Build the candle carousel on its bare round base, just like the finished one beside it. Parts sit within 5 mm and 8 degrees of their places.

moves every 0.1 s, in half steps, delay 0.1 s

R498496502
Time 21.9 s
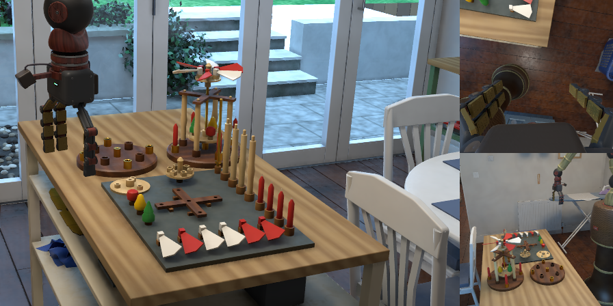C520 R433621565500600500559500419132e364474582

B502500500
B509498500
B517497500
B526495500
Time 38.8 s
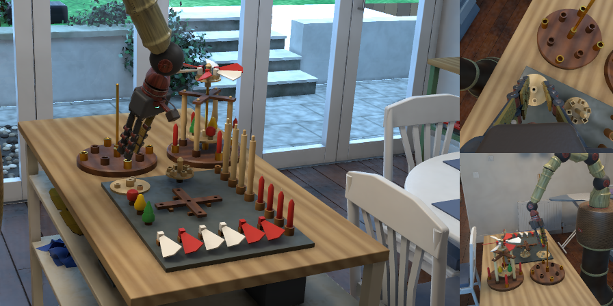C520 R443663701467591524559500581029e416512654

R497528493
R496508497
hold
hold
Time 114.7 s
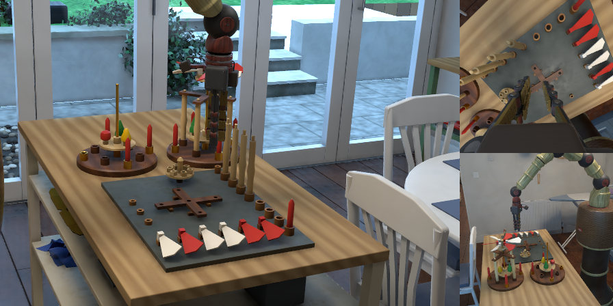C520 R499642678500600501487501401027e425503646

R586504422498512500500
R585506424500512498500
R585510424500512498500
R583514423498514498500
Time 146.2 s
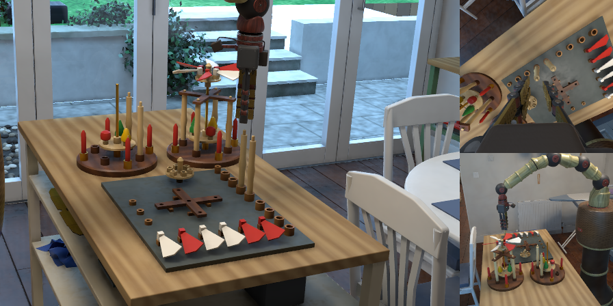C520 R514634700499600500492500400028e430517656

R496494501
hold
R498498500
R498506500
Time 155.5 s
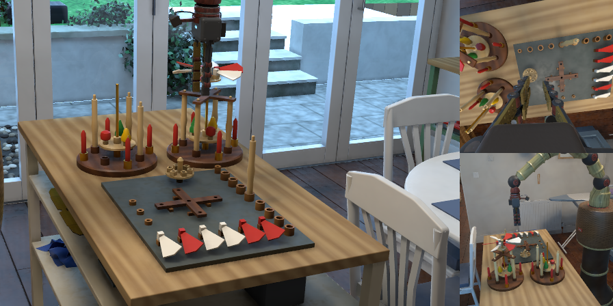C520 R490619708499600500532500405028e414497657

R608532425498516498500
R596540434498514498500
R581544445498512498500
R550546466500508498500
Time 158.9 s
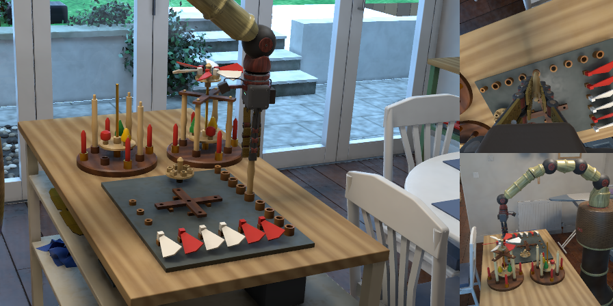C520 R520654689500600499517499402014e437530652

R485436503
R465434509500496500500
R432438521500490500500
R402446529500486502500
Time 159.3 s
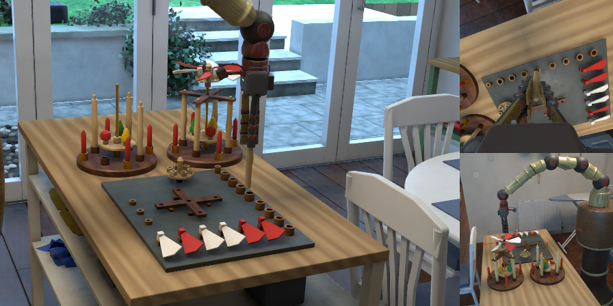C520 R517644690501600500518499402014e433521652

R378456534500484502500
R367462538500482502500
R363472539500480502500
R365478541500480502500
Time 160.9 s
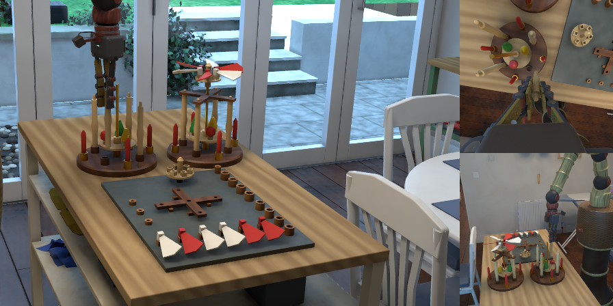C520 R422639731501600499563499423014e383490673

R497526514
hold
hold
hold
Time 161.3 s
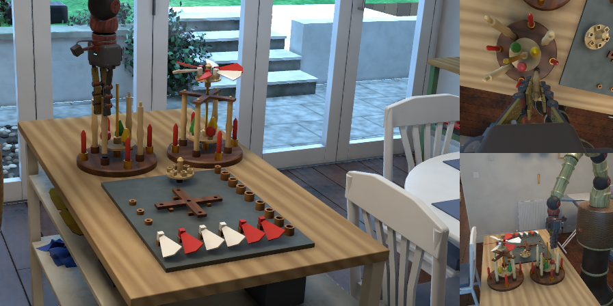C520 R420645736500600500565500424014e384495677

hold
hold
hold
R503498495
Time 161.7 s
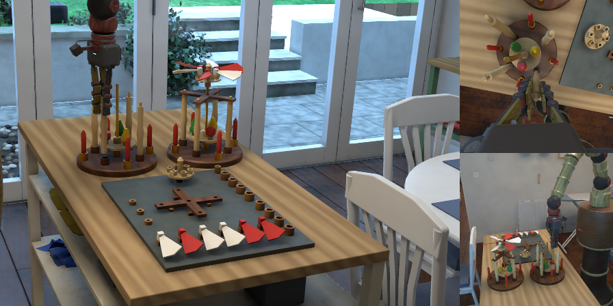C520 R420644736500600500565500424014e384495678

R503496495
hold
hold
hold
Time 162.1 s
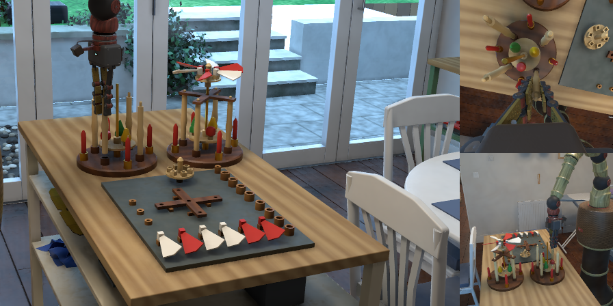C520 R420644736500600500565500424014e384495677

R500504498
R501512496
R501514496
R500510498
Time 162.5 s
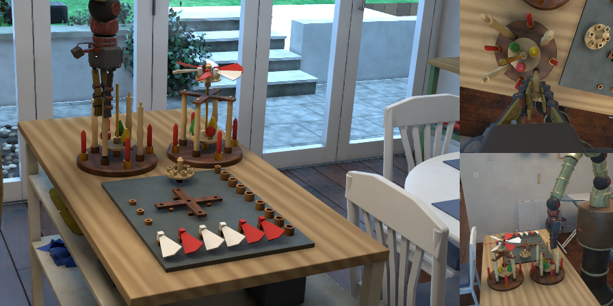C520 R420647735500600500565500424014e384496678

R500508498
R498512498
R499512496
R498514498
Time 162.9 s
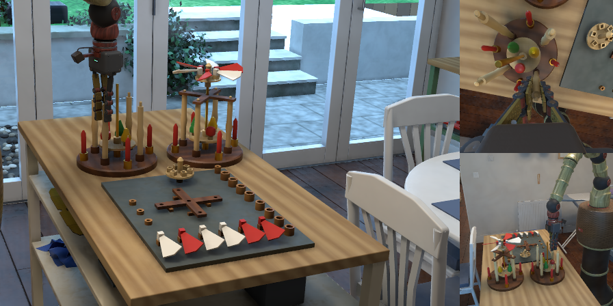C520 R420649736500600500565500424014e385498679

R498514498
R499514496
R501506496
hold
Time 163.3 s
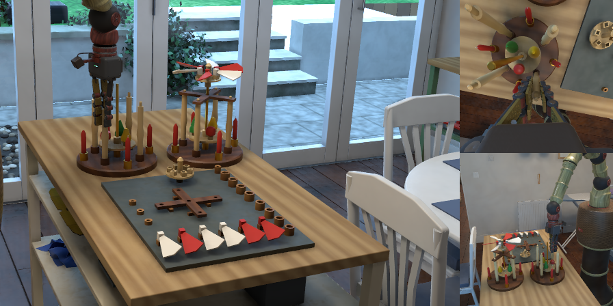C520 R420653736500600500565500424014e386500681

hold
R498500498500500500514
hold
hold
hold
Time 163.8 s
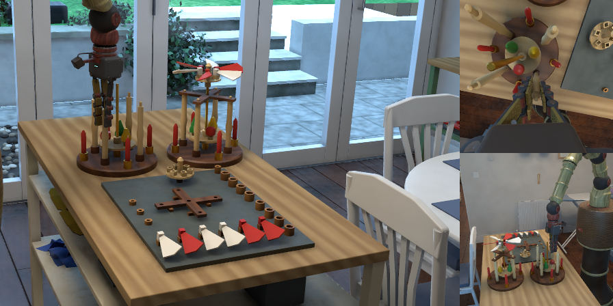C520 R420653736500600500565500424014e386500681

hold
R499494496
R499472496
R499446496
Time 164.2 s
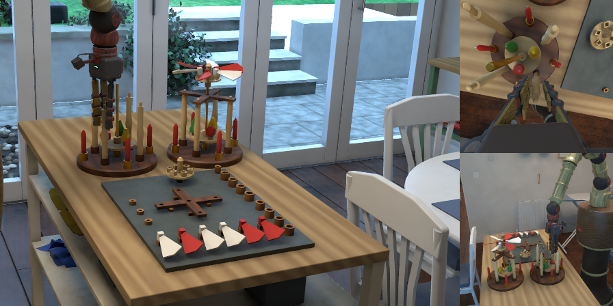C520 R420653736500600500565500424028e386500681

R500426498
R501424496
R505426495
R515432487500502500508
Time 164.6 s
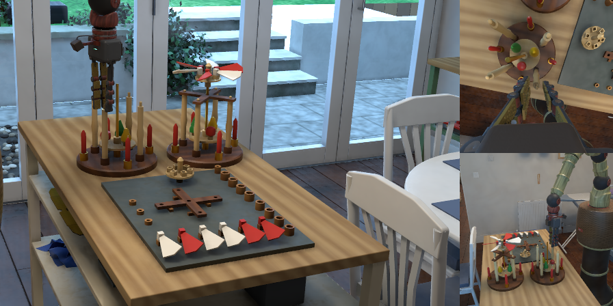C520 R420639735500600500565500424028e383492676

R541452470500504500500
R566476450500506500500
R583498436500508500500
R590512433500510500500
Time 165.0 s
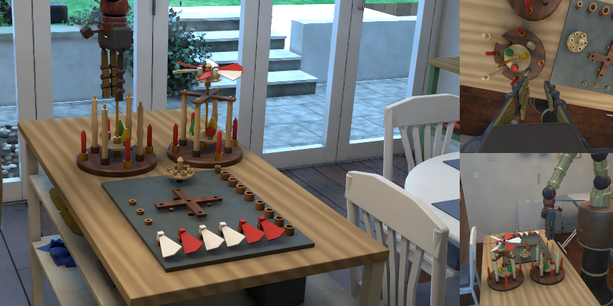C520 R430631729500600501562500422036e384487670

R588522433498510500500
R585528434498508500500
R585532434498508500500
R585534434500508498500
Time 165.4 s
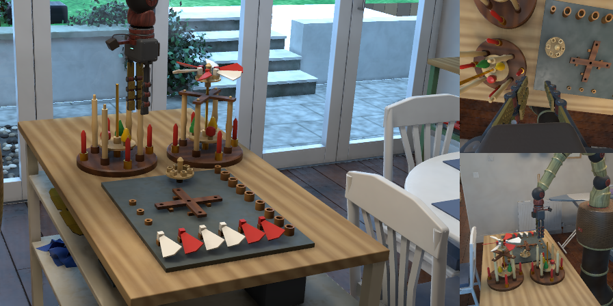C520 R448637716499600500557500418036e395491665

R585536434500508498500
R583540434500510498500
R585542436500510498500
R583546438498508498500
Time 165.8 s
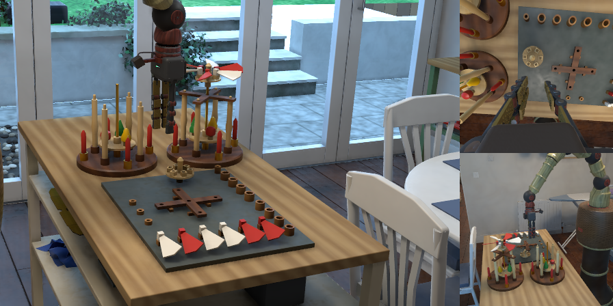C520 R466645703499600500552501414036e407498660

R580550439498508498500
R578552439500508498500
R578556441500508498500
R575558442500508498500
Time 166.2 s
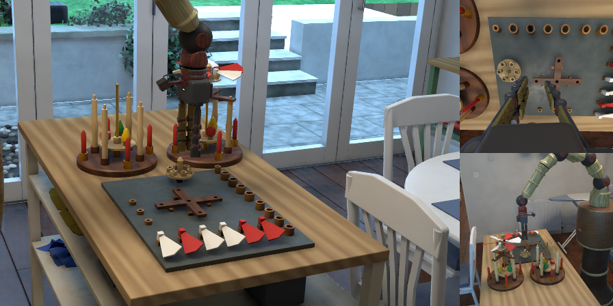C520 R483656692499600500547501412036e419508656

R566566448498506498500
R556568457500506498500
R537562471
R519548486
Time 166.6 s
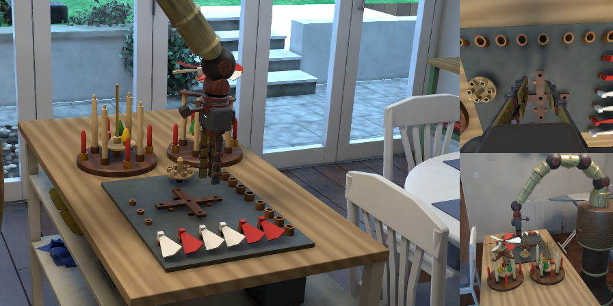C520 R497670682499600500543501410036e430522651

R503526496
R496508501498500498500
hold
hold
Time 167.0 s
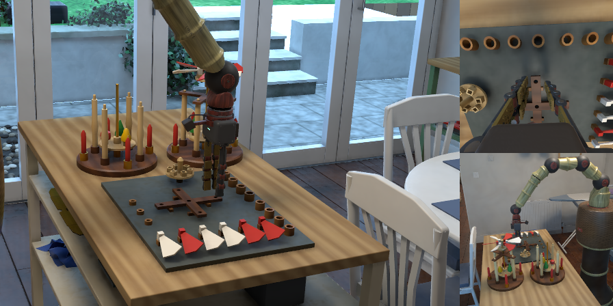C520 R498675681500600500542500409036e433528651

hold
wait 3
R496494499
hold
hold
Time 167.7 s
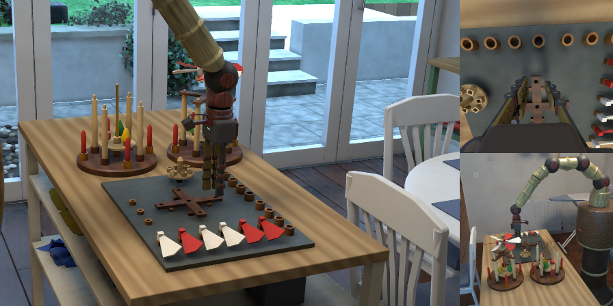C520 R498675681500600500542500409036e433528651

hold
R498510500
R500522502
R498528500
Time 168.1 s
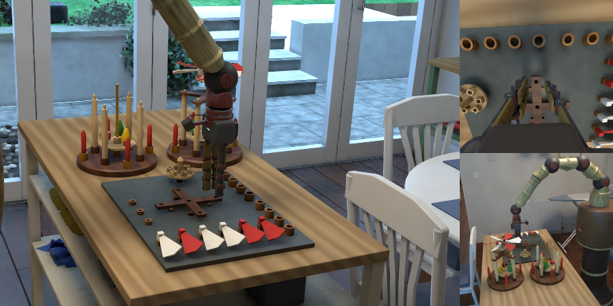C520 R498676681500600500542500409036e433528651

R500520500500500498482
R496512499
R496504499
hold
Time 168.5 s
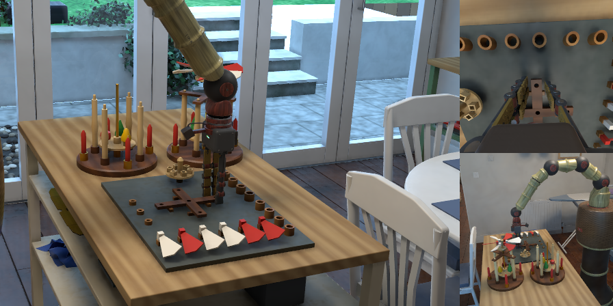C520 R498680681500600500542500409036e434532652

hold
hold
R498500498498500500500
hold
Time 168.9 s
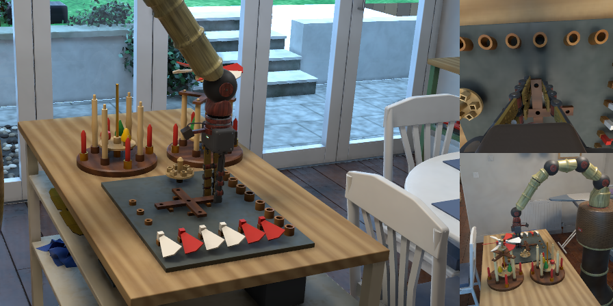C520 R498680682500600500542500409024e434532652

R498496498
R498478498500500500492
R496454501
R489426514500496500500
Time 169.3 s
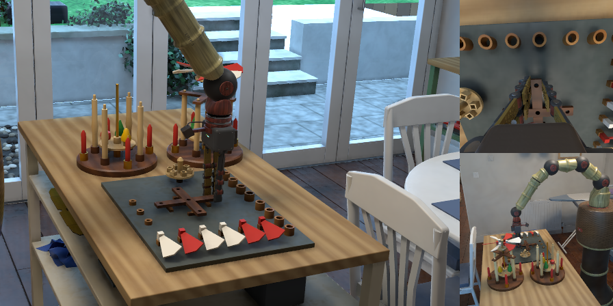C520 R498679681500600500542500409023e434532652

R475412530500492500500
R463410548500488500500
R455414560500486500500
R449420569500482502500
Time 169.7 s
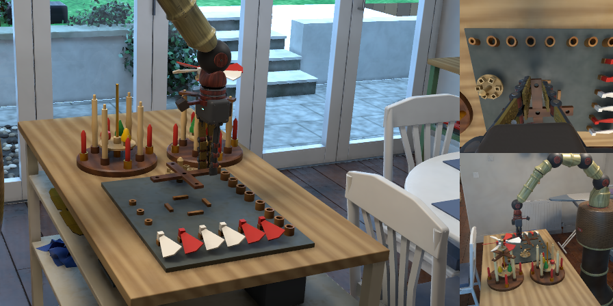C520 R493662688501600500548500412023e428519653

R446424572500480502500
R443430576500480502500
R441434578500480502500
R439438577500480502500
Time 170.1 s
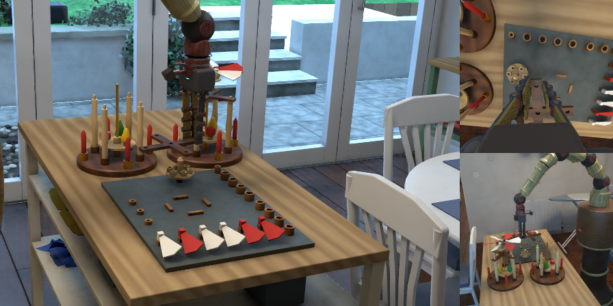C520 R482648703501600500559499419023e418508659

R440440579502480500500
R440444579502478500500
R440446579500478502500
R438448581500478502500
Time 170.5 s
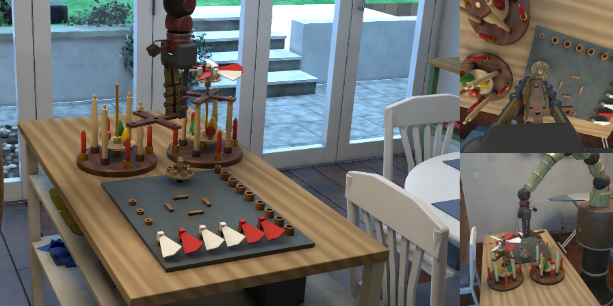C520 R469636719501600500570499429023e408500665

R438450583502478502500
R438454583502478500500
R438454583502478500500
R436458583500478500500
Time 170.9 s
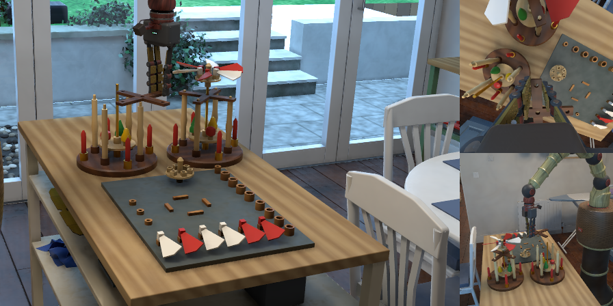C520 R456627737501600500581499441023e399496672

R437460585500478502500
R437466587502478502500
R435474586502476502500
R436484583502478500500
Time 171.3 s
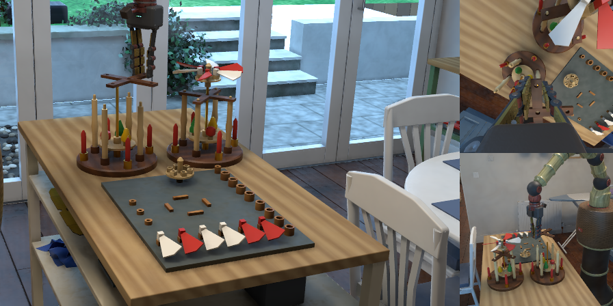C520 R443620755500600500589499454023e391496679

R441496576502480500500
R458516553502486500500
R478526528502492500500
R492522507
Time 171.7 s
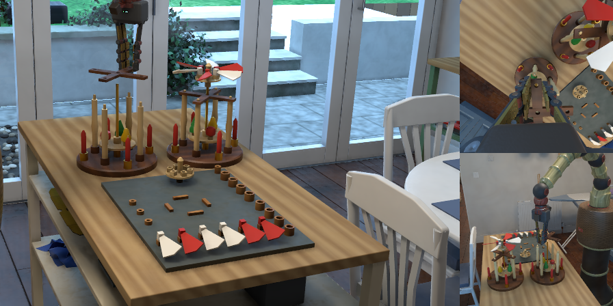C520 R432622769501600500594499466023e386500687

hold
hold
hold
hold
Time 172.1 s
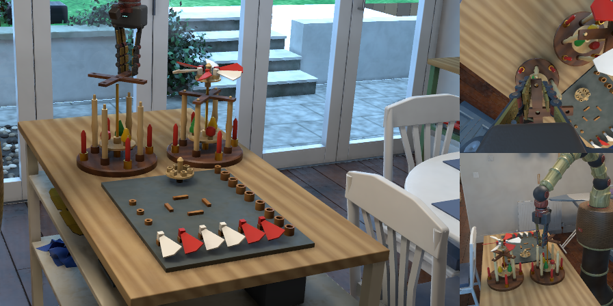C520 R432624769500600500594500466023e386502688

hold
hold
hold
R499496494
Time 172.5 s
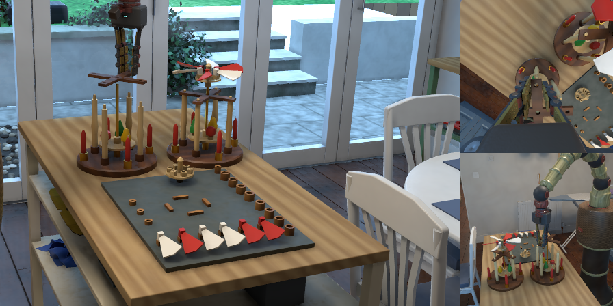C520 R432624769500600500594500466023e386502689

hold
hold
hold
R501500496
R501506496
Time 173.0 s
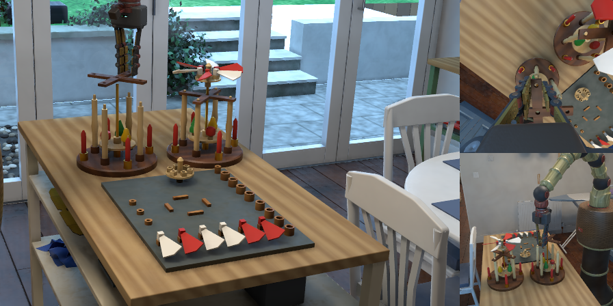C520 R432624769500600500594500466023e386502688

R499508496
R499508496
R498508498
R499512496
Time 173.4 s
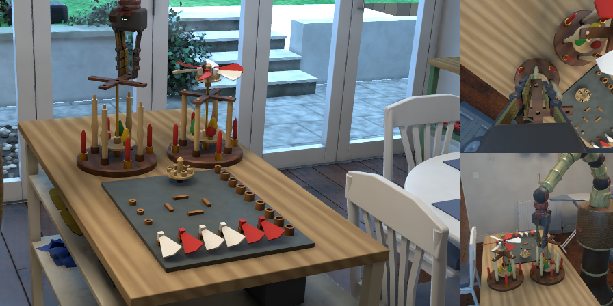C520 R432626769500600500594500466023e387503689

R498518498
R499524496
R499530496
R499532496
